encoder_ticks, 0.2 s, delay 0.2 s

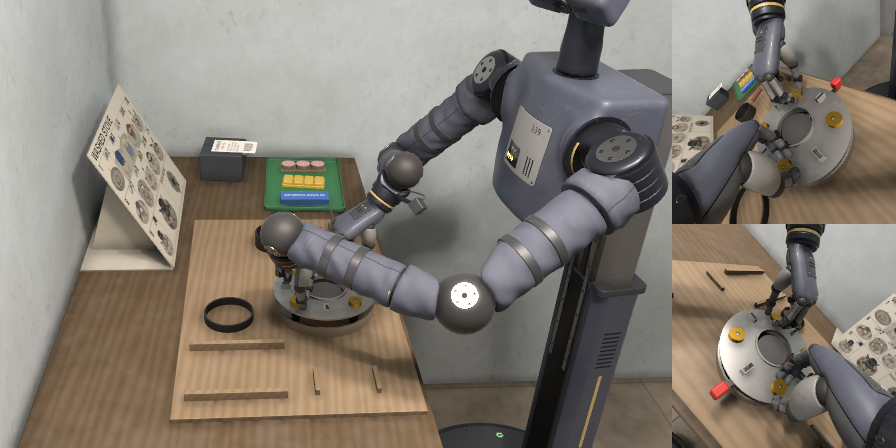R joints 30 32 -58 132 12 -96 59, 413 -79 927, 0 0 -100, 99 13 0, 21, tips 14 29 125, 24 66 125, 7 65 125, -10 41 63, -21 40 57. L joints 56 14 -53 68 85 -87 -71, 537 12 928, -1 0 -100, 39 92 0, 17, tips 23 -31 124, 23 -62 125, 7 -65 125, -9 -42 56, -22 -42 51. Torso joints 755. Base. Camera 798 1145 1732, -24 -84 -48, -97 24 5
2388,2411,1392,3546,2189,954,2715,21,14,29,125,24,66,125,7,65,125,-10,41,63,-21,40,57,2688,2207,1440,2825,3011,1054,1245,17,23,-31,124,23,-62,125,7,-65,125,-9,-42,56,-22,-42,51,755,0,0,2048

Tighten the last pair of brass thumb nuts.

2388,2411,1393,3548,2190,952,2715,21,14,28,125,23,67,126,7,65,125,-10,41,63,-22,40,57,2688,2208,1442,2824,3010,1055,1247,36,18,-21,125,24,-72,126,5,-74,125,-10,-41,60,-21,-40,56,755,0,0,2048
